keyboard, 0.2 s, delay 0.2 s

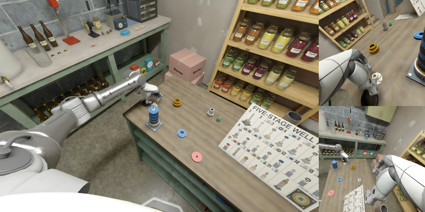R 468 159 314, -28 96 -7, -24 0 97, 38, tips 13 14 127, 17 88 129, 7 47 80, -11 43 71. L -35 668 601, 5 99 -13, -93 -1 -38, 19, tips 16 -26 122, 17 -76 124, 7 -47 81, -11 -43 72. Base. Camera 707, 0 76 65, 100 0 0

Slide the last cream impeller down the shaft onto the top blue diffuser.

L> f9 x2 thumb 0 -2 0 index 0 2 1
